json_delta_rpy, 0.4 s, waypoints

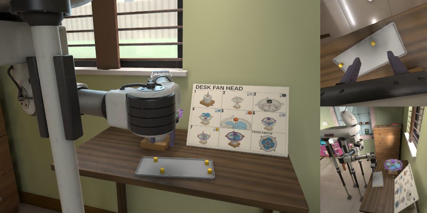R 494 -259 887, -1 0 -100, 13 99 0, 65. Base. Camera -284 -505 1234, 92 30 -26, 30 -95 -2

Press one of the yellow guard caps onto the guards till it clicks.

{"arm": {"position": {"x": -7.6, "y": -2.2, "z": -65.4}, "rotation": {"roll": 0.1, "pitch": -0.2, "yaw": 6.7}}}
